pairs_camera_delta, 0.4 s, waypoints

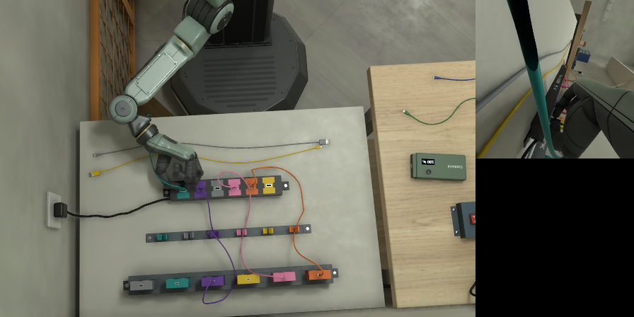R -145 83 1392, 11 97 22, 99 -11 0, 1, tips 20 41 129, 24 69 133, 8 54 76, -13 52 68. Base. Camera 2269, 0 -20 -98

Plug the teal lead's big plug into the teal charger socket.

position x=+0 y=+0 z=+0 rotation rx=+0.1 ry=-0.4 rz=+0.2 grip=+6 thumb thumb_x=+2 thumb_y=-5 thumb_z=-1 index index_x=-1 index_y=+8 index_z=-3 middle middle_x=+0 middle_y=-2 middle_z=+9 ring ring_x=+0 ring_y=-2 ring_z=+9 | base forward=+0 left=+0 turn_left=+0.0
